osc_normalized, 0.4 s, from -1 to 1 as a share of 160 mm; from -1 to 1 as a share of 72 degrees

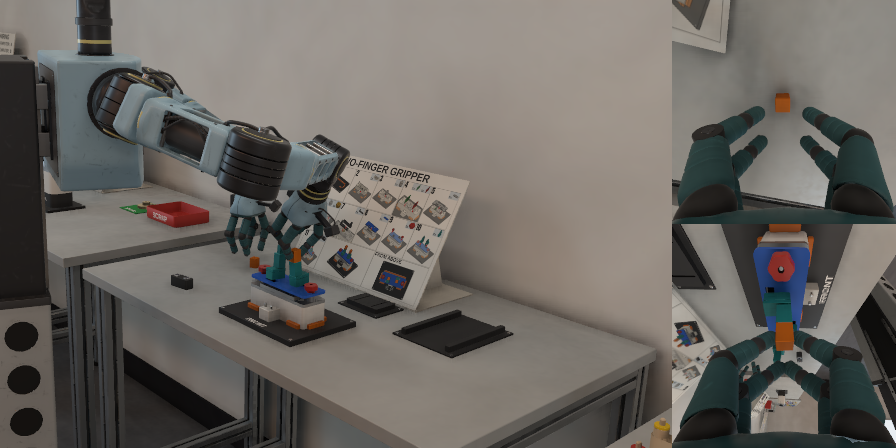R 388 -150 980, -9 49 -87, -95 -29 -7, 12, tips 19 -13 130, 19 15 130, -19 6 128, -19 -5 128. L 433 239 869, 0 0 -100, -82 -57 0, 38, tips 18 27 131, 19 -28 131, -19 -27 131, -19 27 131. Base. Camera -195 -1597 1422, 41 88 -25, 91 -42 4

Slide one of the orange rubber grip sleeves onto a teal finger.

[0.000, 0.000, 0.000, 0.000, 0.000, 0.000, 1.00, 0.000, 0.000, 0.000, 0.000, 0.000, 0.000, 0.000, 0.000, 0.000, 0.000, 0.000, 0.000, 0.012, 0.003, -0.162, 0.000, 0.000, 0.007, 0.31, 0.000, 0.000, 0.000, 0.000, 0.000, 0.000, 0.000, 0.000, 0.000, 0.000, 0.000, 0.000, 0.000, 0.000, 0.000]
